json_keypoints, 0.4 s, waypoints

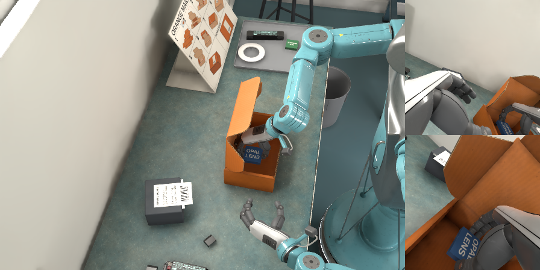R 530 129 878, 0 0 -100, 100 -2 0, 50, tips 15 14 124, 21 78 126, 4 79 125. L 465 343 962, 16 -95 -26, -99 -17 0, 58, tips 15 -10 124, 22 -84 126, 5 -84 125. Base. Camera 429 959 2114, 18 -57 -80, -97 -24 -5
{"right": {"points": [530.4, 129.2, 997.7, 495.1, 129.8, 877.8, 564.8, 128.4, 877.5], "thumb": [15.0, 13.9, 124.3], "index": [21.1, 78.1, 125.5], "middle": [4.1, 79.2, 125.2]}, "left": {"points": [445.9, 457.2, 993.0, 426.7, 336.4, 962.2, 503.8, 349.4, 962.5], "thumb": [15.1, -10.4, 124.3], "index": [21.6, -83.7, 125.8], "middle": [4.6, -83.5, 125.3]}, "base": [0.0, 0.0, 0.000]}

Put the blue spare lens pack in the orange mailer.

{"right": {"points": [530.2, 129.1, 944.7, 502.6, 129.6, 824.7, 557.3, 128.5, 824.6], "thumb": [17.0, 38.9, 119.3], "index": [20.6, 61.3, 122.6], "middle": [4.2, 71.2, 123.3]}, "left": {"points": [445.8, 457.2, 993.2, 426.6, 336.3, 962.4, 503.7, 349.3, 962.7], "thumb": [15.2, -10.1, 124.3], "index": [21.6, -83.8, 125.8]}, "base": [-0.1, 0.0, 0.000]}
